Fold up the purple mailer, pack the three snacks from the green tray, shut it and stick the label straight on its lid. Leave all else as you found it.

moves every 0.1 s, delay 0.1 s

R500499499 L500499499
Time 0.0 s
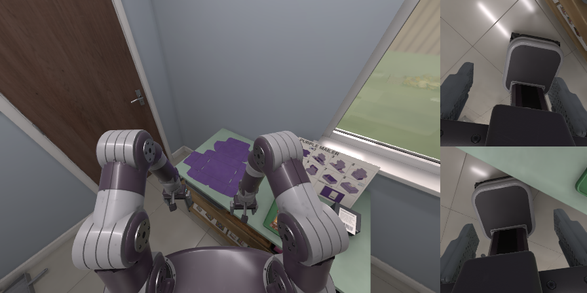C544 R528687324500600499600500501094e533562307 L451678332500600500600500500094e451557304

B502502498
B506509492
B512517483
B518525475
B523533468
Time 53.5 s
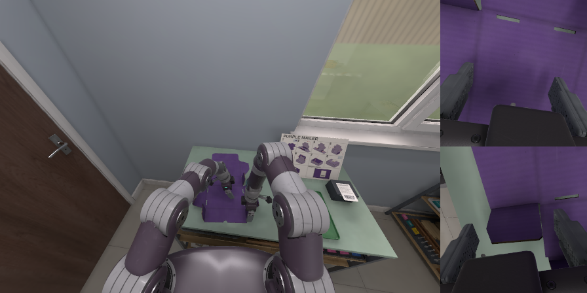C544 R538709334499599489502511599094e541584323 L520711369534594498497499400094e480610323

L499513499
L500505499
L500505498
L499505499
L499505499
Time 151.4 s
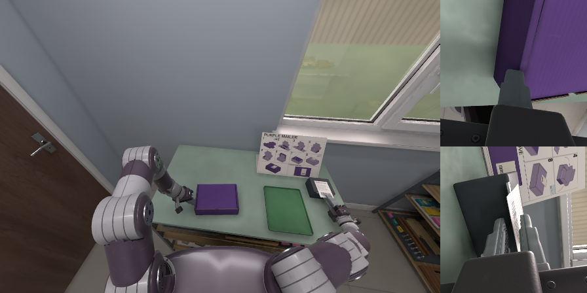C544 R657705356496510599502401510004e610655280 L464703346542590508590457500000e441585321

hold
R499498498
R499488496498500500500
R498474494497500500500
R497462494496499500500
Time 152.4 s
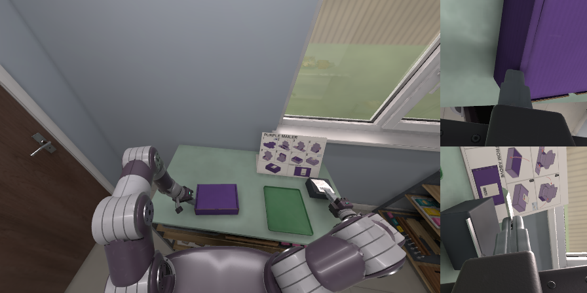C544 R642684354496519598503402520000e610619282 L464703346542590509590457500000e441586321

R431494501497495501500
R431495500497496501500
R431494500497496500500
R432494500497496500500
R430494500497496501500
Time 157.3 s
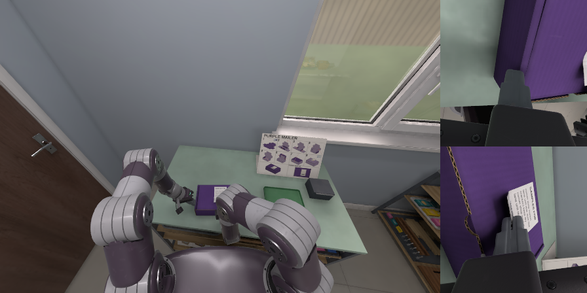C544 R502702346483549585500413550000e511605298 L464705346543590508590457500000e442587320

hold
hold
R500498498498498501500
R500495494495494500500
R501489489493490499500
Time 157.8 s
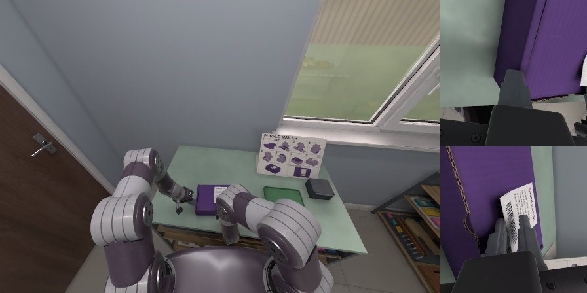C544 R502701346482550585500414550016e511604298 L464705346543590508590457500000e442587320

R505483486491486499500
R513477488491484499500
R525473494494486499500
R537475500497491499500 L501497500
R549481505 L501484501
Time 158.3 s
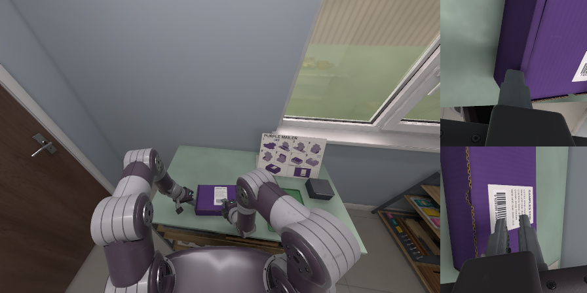C544 R507691341464561571485422560016e527587301 L464705346543590508590457500000e442587320

R557486507500499500500 L508475506500499503500
R561487506 L521476512499499508500
R562488506 L534485518497500511500
R562488507 L542492522497501513500
R561489507 L544497523497501514500
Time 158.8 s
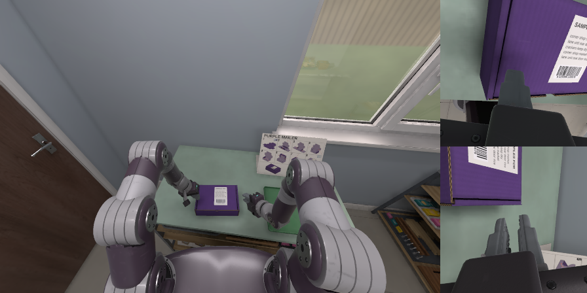C544 R536683344462562569483422560016e558578301 L473696351533594507594467501000e453578320

R560489506 L544498523497501514500
R548490505 L542499523497500514500
R525494502 L540500523498500515500
R507498500 L531507518499500512500
R500499500500500499500 L517519510500500506500
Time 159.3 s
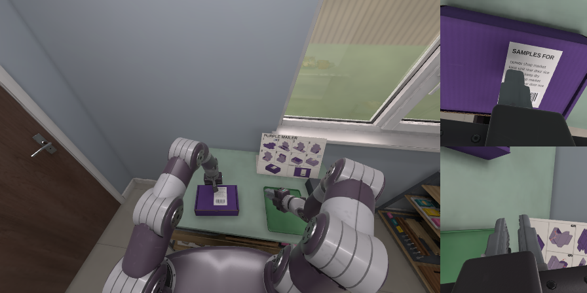C544 R561678346461561569483422560016e576574295 L496695363506600500600494500000e477583324

L505524503
L500517500
L499508499501499500500
L499505499
L499504499
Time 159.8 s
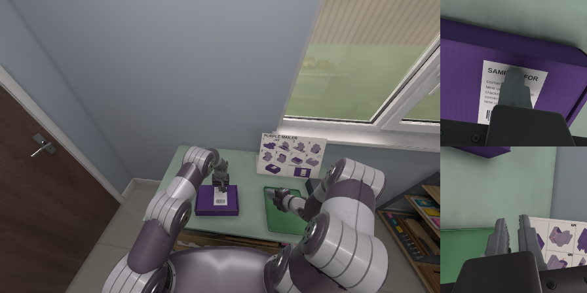C544 R561678346462562569483422560016e576574295 L501704366500600500600500500000e483593326

hold
R499500500
hold
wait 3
R498499500
hold
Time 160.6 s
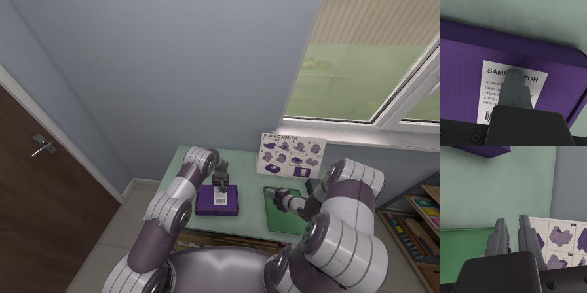C544 R561678347462562569483422560016e576575296 L502704366499600501600501501000e483593326

R498499499
hold
hold
L498499498
L498495495
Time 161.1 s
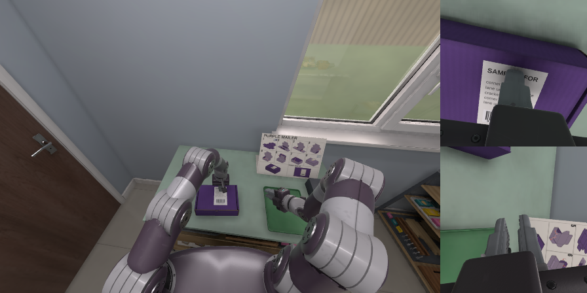C544 R561678347462562569483422560016e576574296 L502704366499600501600501501000e483593326

L499493487
L499495478
L499500478
L499505482
L499507490
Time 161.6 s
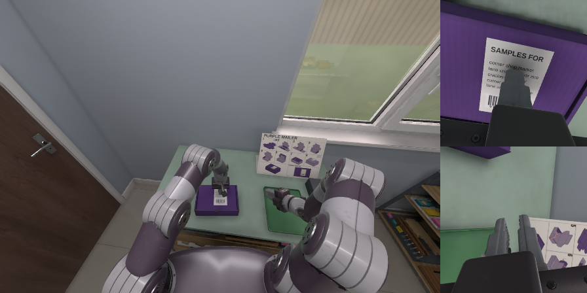C544 R561678346462562569483422560016e576574295 L501703360500600501600500501000e484588323

L499506496
hold
hold
L499499497
L499494494
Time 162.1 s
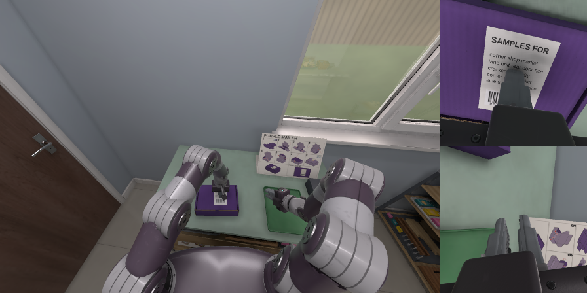C544 R561678347462562569483422560016e576574296 L501705357500600501600500501000e484588323

L500493487
L500495480
L500500479
L499505482
L499507490
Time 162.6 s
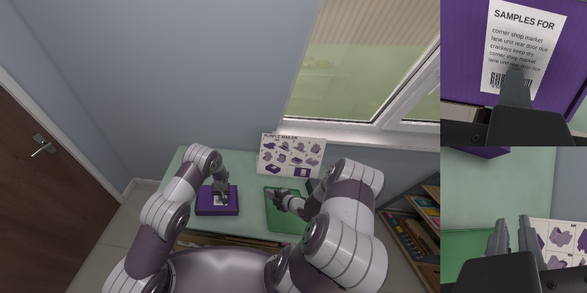C544 R561678347462562569483422560016e576574296 L501703349499600501600501501000e486584320

L499506496
L499504499
L499502499
L499497499
L499490499
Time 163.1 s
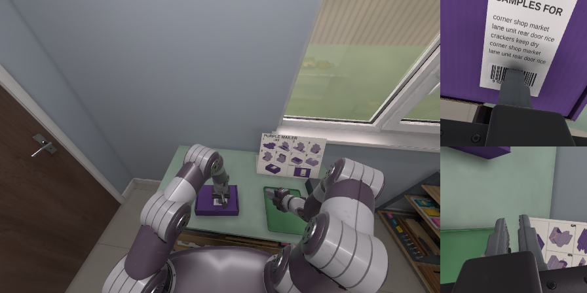C544 R561678347462562569483422560016e576575296 L501705347500600501600500501000e486585320

L499484499
L499483499
L499489499
hold
hold
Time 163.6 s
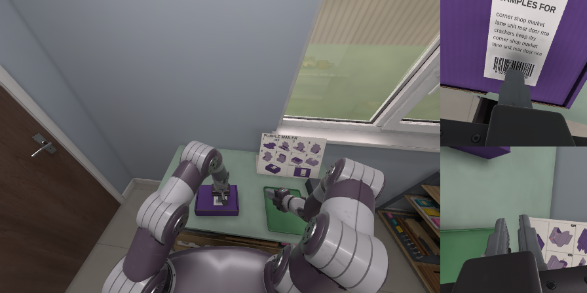C544 R561678347462562569483422560016e576574296 L501699347500600500600500501000e485580318

hold
hold
hold
L499498498
L498498497
hold
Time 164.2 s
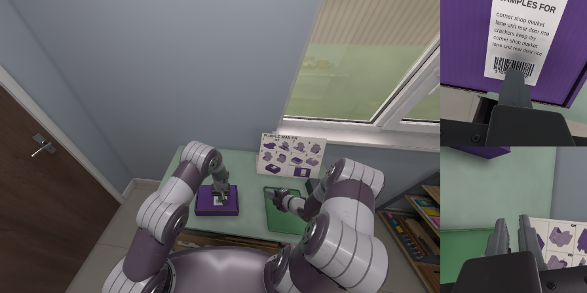C544 R561678347462562569483422560016e576574296 L501699347499600500600501501000e485580318

hold
R499499499500500500540 L481485499500500500540
R499499499500500500540 L463470498500500500540
R498498499500500499540 L455466496500500500540
R499499499500500499540 L452468495499500500540
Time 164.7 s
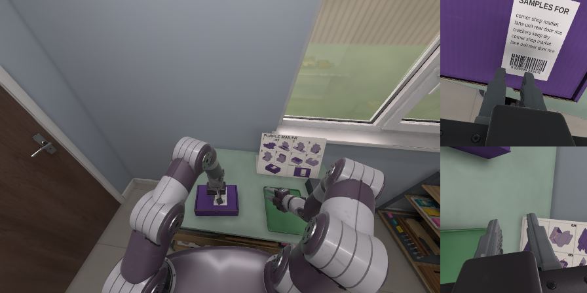C544 R561678346461562569483422560048e575574295 L493692346500600500600500501036e479573316

R500499499500500500537 L447473494499500500540
L442477493500500501519
L438482491
L435486490
L435488490499500501500
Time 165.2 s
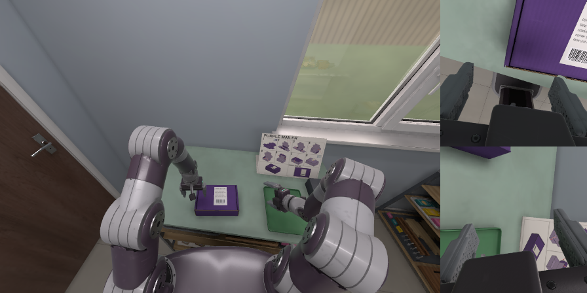C544 R561678347462562568483422561094e576574296 L464678344501600501600499501094e459560311

L440489491
L462493493
L487497496
hold
hold
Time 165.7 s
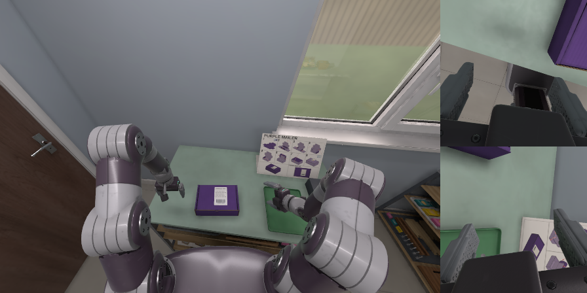C544 R561678347462562569482422560094e576574296 L442674341501600500600499501094e446556307

hold
R499499499
hold
R499499498
hold
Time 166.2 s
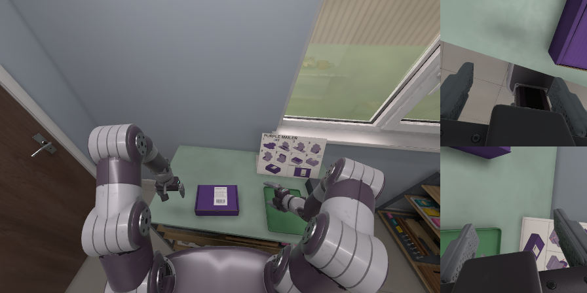C544 R561678347462562568482422561094e576574296 L441674341500600500600500501094e445556307

hold
hold
hold
hold
hold
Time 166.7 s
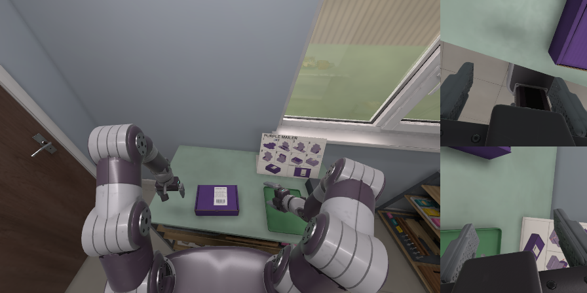C544 R561678346462562568482422561094e576574296 L441674341500600500600500501094e445556307

hold
hold
hold
hold
hold
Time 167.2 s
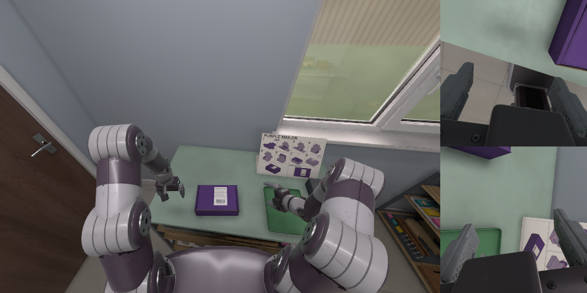C544 R561678346462562568482422561094e576574296 L441674341500600500600500501094e445556307

done
